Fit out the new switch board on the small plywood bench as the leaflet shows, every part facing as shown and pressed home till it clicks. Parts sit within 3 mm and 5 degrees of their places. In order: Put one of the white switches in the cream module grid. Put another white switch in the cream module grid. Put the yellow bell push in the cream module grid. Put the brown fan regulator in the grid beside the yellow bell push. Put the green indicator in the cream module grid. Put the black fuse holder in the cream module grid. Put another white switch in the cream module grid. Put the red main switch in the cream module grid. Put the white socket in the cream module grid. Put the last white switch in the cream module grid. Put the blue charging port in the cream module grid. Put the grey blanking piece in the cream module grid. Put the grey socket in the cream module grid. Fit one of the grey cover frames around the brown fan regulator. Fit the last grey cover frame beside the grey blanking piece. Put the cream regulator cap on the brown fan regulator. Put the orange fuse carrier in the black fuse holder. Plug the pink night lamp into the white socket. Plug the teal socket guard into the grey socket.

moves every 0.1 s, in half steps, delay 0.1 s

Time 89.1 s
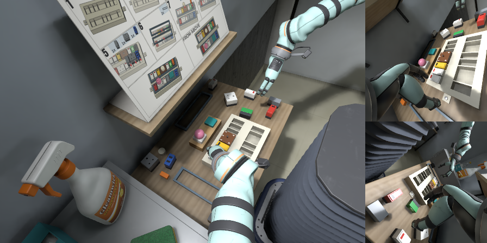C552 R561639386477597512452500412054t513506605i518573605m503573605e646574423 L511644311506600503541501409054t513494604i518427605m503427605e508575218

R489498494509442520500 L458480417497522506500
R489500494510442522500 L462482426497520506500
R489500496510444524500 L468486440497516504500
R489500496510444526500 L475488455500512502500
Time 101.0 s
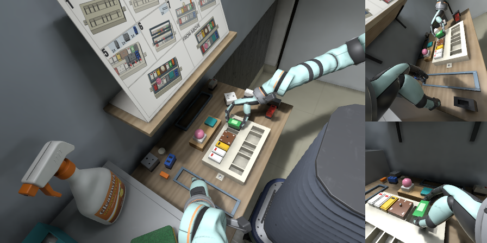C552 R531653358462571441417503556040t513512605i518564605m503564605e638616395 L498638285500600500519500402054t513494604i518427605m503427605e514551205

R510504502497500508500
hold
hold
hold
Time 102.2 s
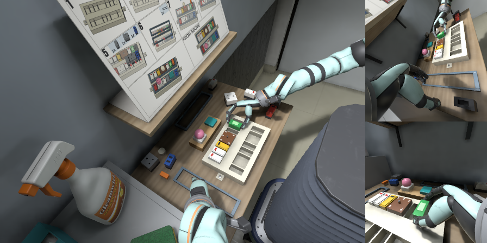C552 R532656359457566438417499556040t514512605i518564605m504565605e641618394 L498638286500600500519500402054t513494604i518427605m503427605e514551205

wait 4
Rt500511499i500493499m500496499
Rt501500500i500500501m500499500
Rt500499500i500501500m500501500
Rt500499500i500501500m500502500
Rt500499500i500502500m500502500
Rt500498500i500503500m500503500
Rt500497500i500504500m500504500
R502498500t500498500
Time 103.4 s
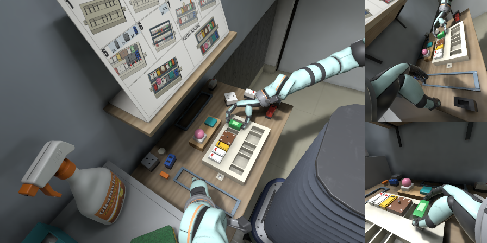C552 R532656359458566438417499556047t513509605i518568606m503568606e641618394 L498638285500600500519500402054t513494604i518427605m503427605e514551205

hold
hold
R502494500
R502486500
R502478500502500498500
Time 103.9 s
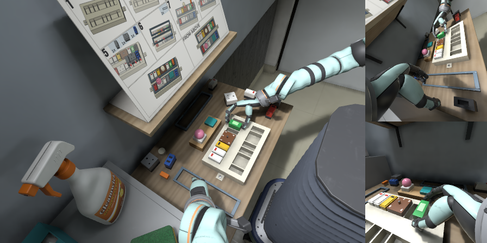C552 R532655359458566438417499556050t513508605i518571606m503571606e641618394 L498638285500600500519500402054t513494604i518427605m503427605e514551205

R502474498507500495500
R501476496521500485500
R499484494537502474500
R497490491546502468500
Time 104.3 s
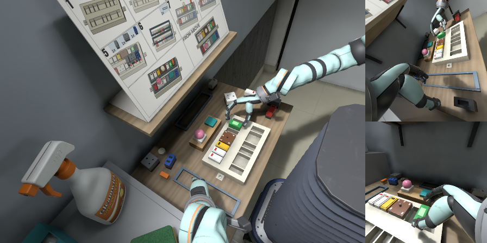C552 R532651359463576447417499556051t513508605i518571606m503571606e639617395 L498638286500600500519500402054t513494604i518427605m503427605e514551205

R497492491551500464500t499500500
R497492491551500464500e423500478
R497494491546500468500e426500471
R497494491539500472500e437502467
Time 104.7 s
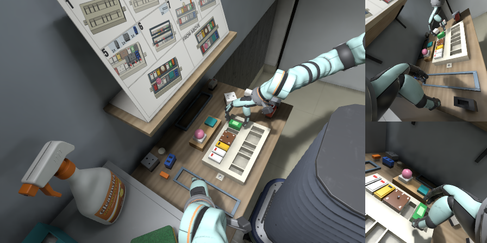C552 R532651358485597479417499556051t512508605i518571606m503571606e625617391 L498639285500600500519500402054t513494604i518427605m503427605e514551205

R499494492532500477500
R501496496523500484500
hold
hold
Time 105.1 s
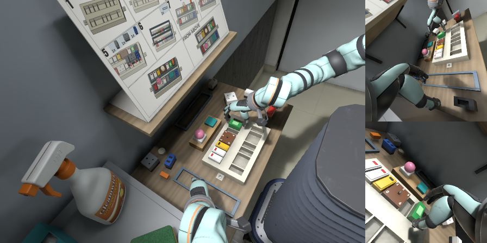C552 R532650358499600500417499556051t512507605i518571606m503571606e615618385 L498638285500600500519500402054t513494604i518427605m503427605e514551205

hold
Rt500504500i500495500m500494500
Rt500510500i500489500m500488500
R502500498t500510500i500489500m500487500
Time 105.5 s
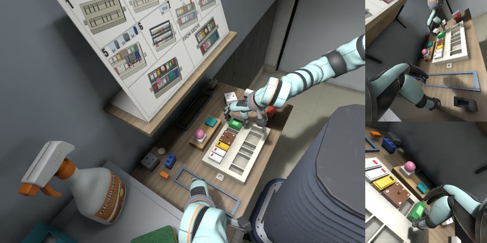C552 R532650358499600500417500556046t512509605i518568606m503567606e615618384 L498638286500600500519500402054t513494604i518427605m503427605e514551205

Rt500511500i500494500m500494500
R502500500t500504500i500495500m500496500
Rt500504500
R504500501t501505499i499494499m500497499
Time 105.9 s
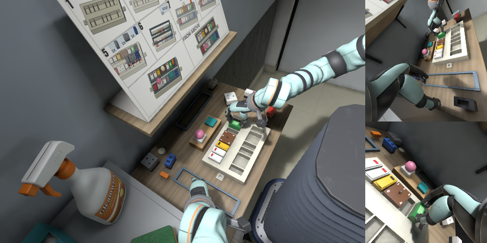C552 R532651357499600500417500556026t512520605i518558606m503558606e615618384 L498638285500600500519500402054t513494604i518427605m503427605e514551205

R504500501t500502500i500499500m500500499
R502502500
R502506500t500499500i500502500m500501500
R502508500500500498500
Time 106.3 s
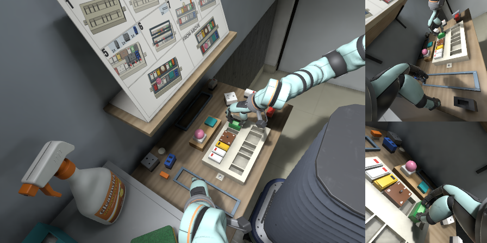C552 R532652357499600500417500556022t513522605i518555605m503557605e615618384 L498638285500600500519500402054t513494604i518427605m503427605e514551205

R504512503
R504514503
R504518503m500500501
R504520503i500502501
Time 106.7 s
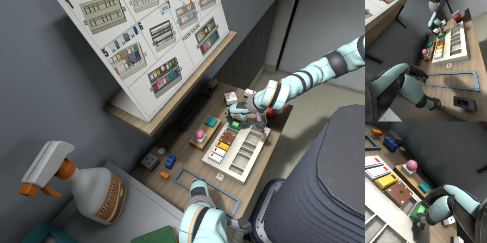C552 R532653357500600500417500556022t513522604i518555605m503557605e615618384 L498638285500600501519501402054t513494604i518427605m503427605e514551205

R504518501t499500500
R504518501
Ri500503501
R504516501i500503500
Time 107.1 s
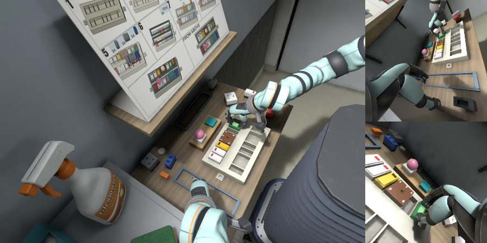C552 R532654357500600500417500556022t513522604i518556605m503557605e615618384 L498638285500600501519501402054t513494604i518427605m503427605e513551205

R504512501
R504506503
R504502503
R504496501i500502501
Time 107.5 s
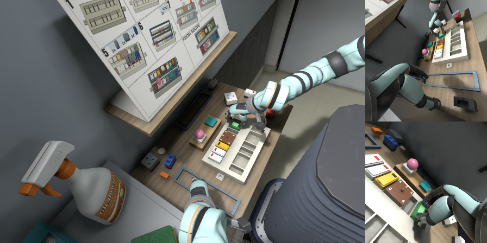C552 R532654357500600500417500556022t513522604i518557605m503557605e615618384 L498639285500600500519500402054t513494604i518427605m503427605e513551205

R504492501
R502488500e495494505
Ri500499500
Ri500498500
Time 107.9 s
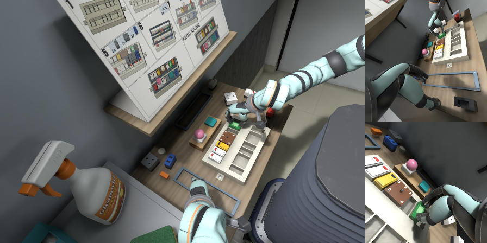C552 R532652357500600500417500556024t512522604i518559606m503557606e615618384 L498638286500600500519500402054t513494604i518427605m503427605e514551205

hold
Rt501500500
R504494501 L504498501500498500500
R504480501 L509498497500490502500
R502462500 L511498494497482504500
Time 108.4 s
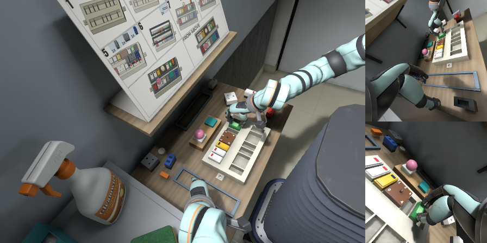C552 R532652357500600500417500556023t513522604i518557606m503557606e614618384 L498638285500600500519500402054t513494604i518427605m503427605e514551205

R506444503500498500500 L514498490497472508500
R514438511500492500500 L519498487496460510500
R539452531500478500500e532482550 L523496484496450511500
R564472554500462500500 L525496484494442511500
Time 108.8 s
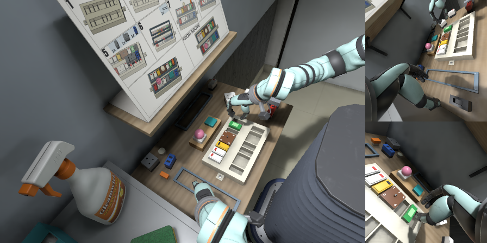C552 R533642358500600500416500554023t513522604i518557606m503557606e614618385 L501639283496600498540499408054t513494604i518427605m503427605e517555201

R576486566500456500500 L525498484492438511500
R578496566500454500500 L525506486490444510500
R578500566498452498500 L519532487492458509500
R576498564498454498500 L512556490493472505500
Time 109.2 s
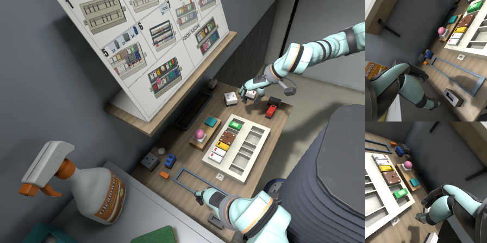C552 R548638371500600500403500525023t513522604i518557606m503557606e633609404 L505639279491599490575500434054t513494604i518427605m503427605e518565201

R569496559498458500500 L507558493496486501500
R560498551498462500500 L505546497e502536513
R550498541500470500500 L504530499e498518510
R537498533500478500500 L502516500e499510506
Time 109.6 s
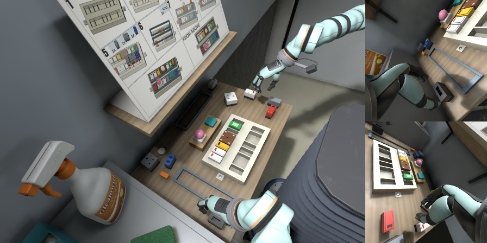C552 R563638384500600500400500493023t513522604i518557606m503557606e654592415 L507651278490599486583500444054t513494604i518427605m503427605e519577203

R523498520500486500500 Le502506502
R512498510498492500500
R507498505
R504498501500500500500
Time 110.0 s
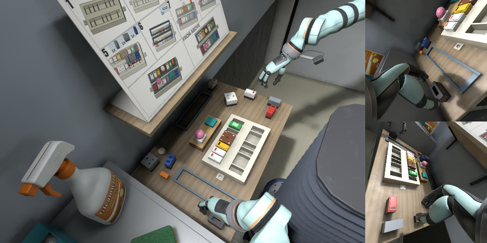C552 R568638389500600500402500481023t513522604i518557606m503557606e660584417 L507653278490598486583500444054t513494604i518427605m503427605e519578204

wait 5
L500498498
hold
hold
hold
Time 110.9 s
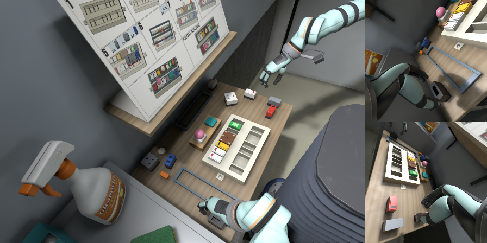C552 R568638389500600500402500481023t513522604i518557606m503557606e660584417 L506653278490598486583500444054t513494604i518427605m503427605e519578204

L500506498500498500500
L500514498
L500520498500498500500
L501522496500496500500
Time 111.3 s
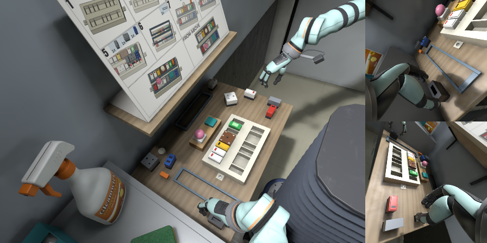C552 R568638389500600500402500481023t513522604i518557606m503557606e660584417 L506655278490598485583500445054t513494604i518427605m503427605e519580204

L500518498
L500510498
L502504498
hold
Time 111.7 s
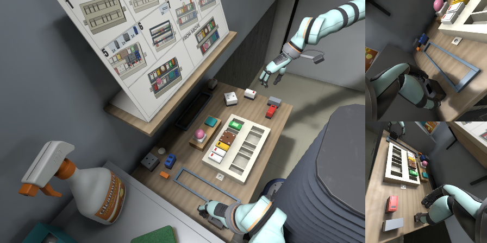C552 R568638389500600500402500481023t513522604i518557606m503557606e660584417 L506659277491598485584500446054t513494604i518427605m503427605e520583205

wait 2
Lt500494500i500505500m500505500
hold
Lm500505500
Lt500496500i500505500m500505500
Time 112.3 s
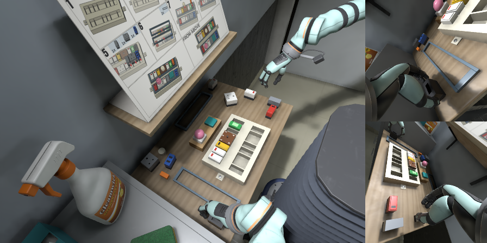C552 R568638389500600500402500481023t513522604i518557606m503557606e660584417 L506659277491598485584500446047t513490604i518431605m503431605e520583205

Lt500496500i500505500m500505500
Lt500501500i500505500m500501500
Lt500493499m500502499
Lt501484498i499507499m500504499
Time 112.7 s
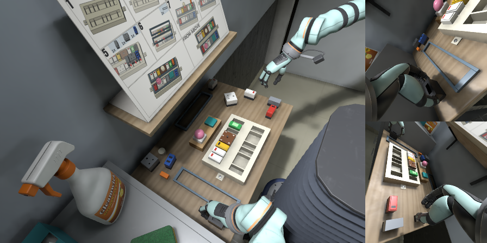C552 R568638389500600500402500481023t513522604i518557606m503557606e660584417 L506659277491598485584500446043t513490604i518435606m503434606e520583205

Lt502477496i499511498m500506499
Li499512497m500507498
Lt501479496i500515497m500509498
hold
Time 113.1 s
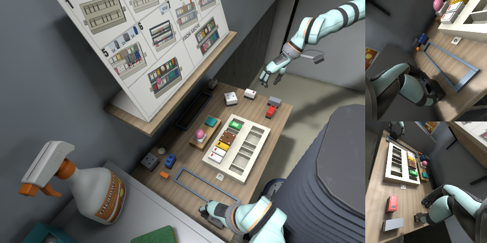C552 R568638389500600500402500481023t513522604i518557606m503557606e660584417 L506659277491598485584500446040t513487604i518435605m503435605e520583205

Li500514497
hold
hold
L500482500
L500464500
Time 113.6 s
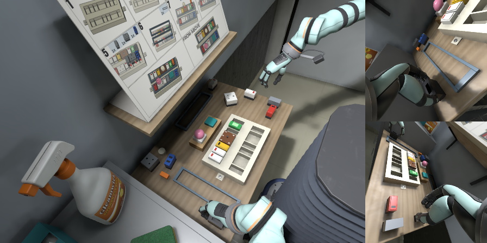C552 R568638389500600500402500481023t513522604i518557606m503557606e660584417 L506659277491598485584500446039t513487605i518436605m503435605e520583205

L502446498
L503436505
L513440531e480488519
L523450563502500498500
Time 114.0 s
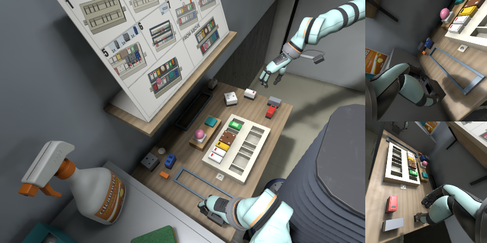C552 R568638389500600500402500481023t513522604i518557606m503557606e660584417 L507648279491598485584500446039t513487605i518436605m503435605e519577203

L530470584505502497500
L532490593505502497500
L534496595505502497500e486570591
L536496596505502497500e489562596
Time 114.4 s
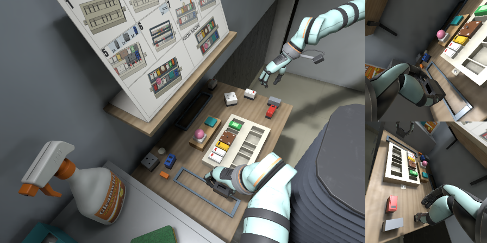C552 R568638389500600500402500481023t513522604i518557606m503557606e660584417 L513643298493599488584500445039t513488605i518436605m503435605e514587216

L536498594505502497500e497556597
L534496593504502499500e505548596
L534496595504502499500e509540597
L536496596505502497500e514532596
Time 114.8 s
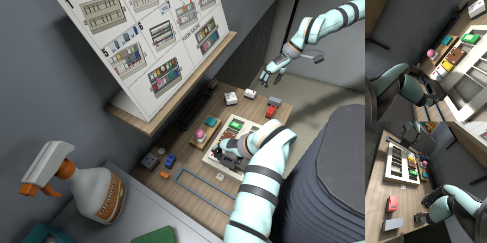C552 R568638389500600500402500481023t513522604i518557606m503557606e660584417 L520643319495599491583499444039t513488605i518436605m503435605e513600238

R500498498 L534498593505502497500e516526594
L534496593507502497500e519516591
L534496593507502497500e521510589
L533496591507502497500e523502587
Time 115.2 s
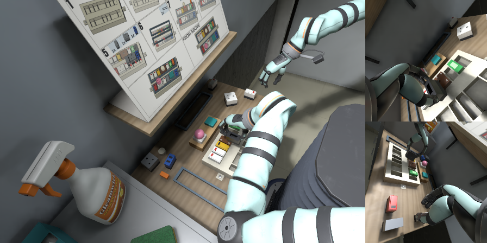C552 R568638389500600500402500481023t513522604i518557606m503557606e660584417 L528643341497600494582499443039t513488605i518436605m503435605e517605259

L530498584505502497500e523496577
L526498574505502497500e523492567
L519500556501500492500e517490552
L511502539498500489500
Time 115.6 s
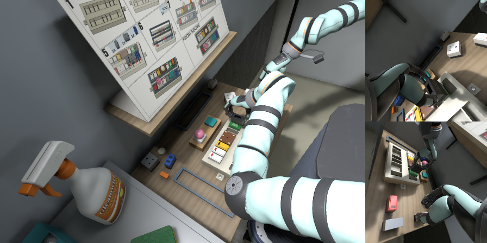C552 R568638390500600500402500481023t513522604i518557606m503557606e660584417 L534643359500600495581497442039t513488605i518436605m503435605e522605277

L505502519498500489500
L501502504497502491500
L500504498
L500506498
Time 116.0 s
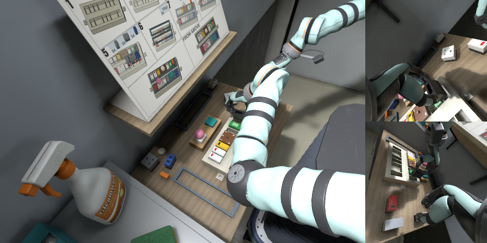C552 R568638389500600500402500481023t513522604i518557606m503557606e660584417 L535644363507599493581490442039t513488605i518436605m503435605e524604283

L500504498
hold
hold
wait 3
L501498496
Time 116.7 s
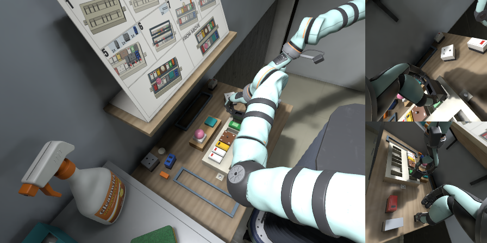C552 R568638389500600500402500481023t513522604i518557606m503557606e660584417 L535645363507599493581490442039t513488605i518436605m503435605e524604282

hold
hold
L499496496
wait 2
L500498498
L500502498500498502500
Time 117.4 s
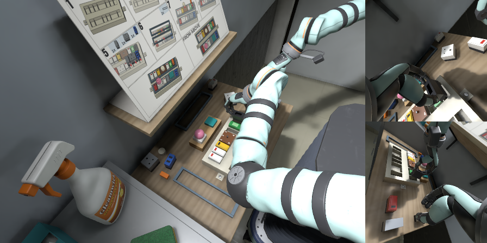C552 R568638389500600500402500481023t513522604i518557606m503557606e660584417 L535645363507599493581490442039t513488605i518436605m503435605e524604282

L498504498497498504500
L498506498495500503500
L498508500497500504500
L498508500
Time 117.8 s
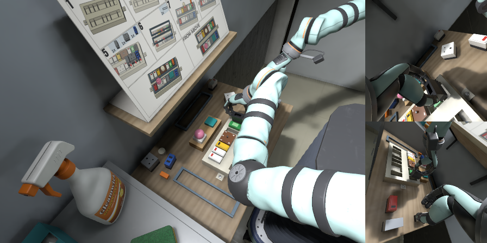C552 R568638389500600500402500481023t513522604i518557606m503557606e660584417 L534647363505599490581491443039t513488605i518436605m503435605e525604283

L500508498
L501506496
L501506496500500500500
L500508498
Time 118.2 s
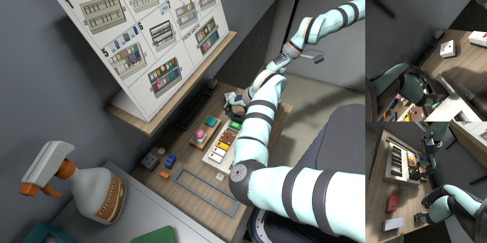C552 R568638389500600500402500481023t513522604i518557606m503557606e660584417 L534649363504599490581491443039t513488605i518436605m503435605e525605283

L500508498
L496504497
L492500497500500502500
L494500497496498510500
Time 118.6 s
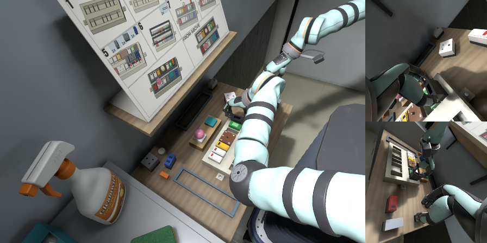C552 R568638389500600500402500481023t513522604i518557606m503557606e660584417 L534651363504599490581491443039t513488605i518436605m503436605e525605283

L502504500490498521500
L506506503490498523500t501477495i499511498m501506499
L506508501493500517500
L504506501496500511500
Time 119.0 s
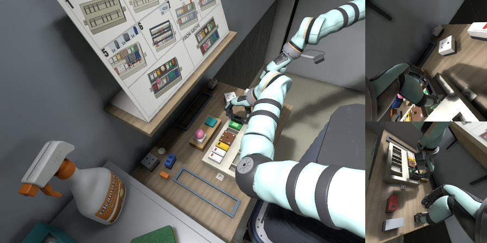C552 R569638389500600500402500481023t513522604i518557606m503557606e660584417 L535652364492598484583498444040t513489605i518437605m504436605e529605287

L502504498497500506500
L497498495500500498500
L495498495503500496500
hold
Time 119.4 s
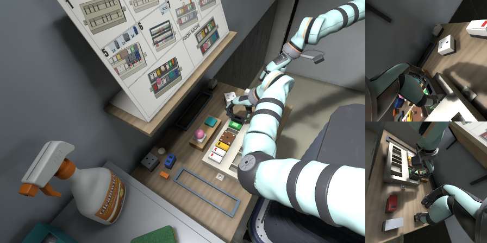C552 R568638389500600500402500481023t513522604i518557606m503557606e660584417 L535652364490598483583499444040t513488604i518436605m504436606e530606288

hold
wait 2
L496494497
L496488497
hold
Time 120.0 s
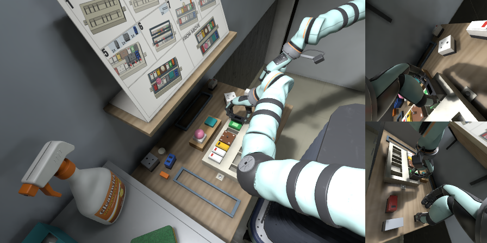C552 R568638389500600500402500481023t513522604i518557606m503557606e660584417 L535652364490598484583499444040t513488604i518436605m504436606e530606288

L498492498
hold
Lt502477495i499514497m500504499
hold
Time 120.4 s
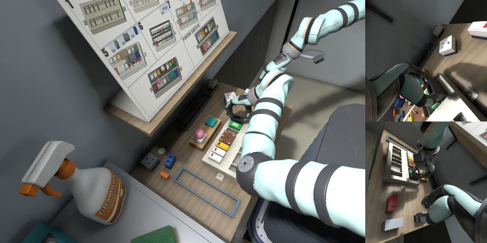C552 R568638389500600500402500481023t513522604i518557606m503557606e660584417 L535651364491598483583498444038t513487604i518435605m504437605e530606288

hold
L498480498
L498466498
L497468495496496499500
L495474493492492497500
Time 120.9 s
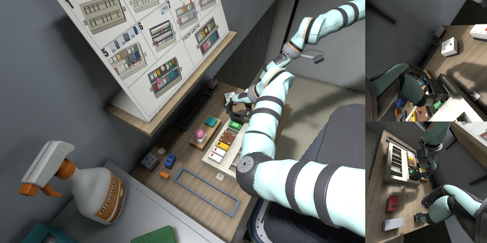C552 R568638389500600500402500481023t513522604i518557606m503557606e660584417 L534648363490598484583499444038t513487604i518435605m504437605e529606288

L497484495493492495500
L499494496495496495500
L499500496
L500504498
